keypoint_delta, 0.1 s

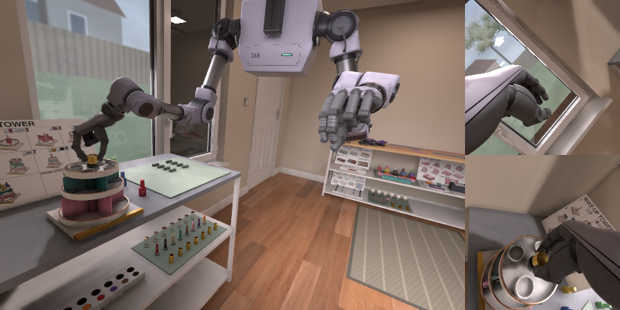R -411 195 630, 2 100 -1, -97 1 -23, 23, tips 14 27 124, 22 65 126, 5 65 125, -12 42 56, -28 40 51. L 187 55 389, -33 82 -47, 69 54 48, 15, tips 15 -32 124, 22 -62 125, 5 -62 125, -11 -40 66, -27 -38 60. Base. Camera 390, 2 24 97, 100 -8 0

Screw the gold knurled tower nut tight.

R501500497481500484512499522t504515496i499491497m500495498r500500500l500500500 L500500499503502503496497499t500500499i500500500m500500500r500500500l500500500 B500500500
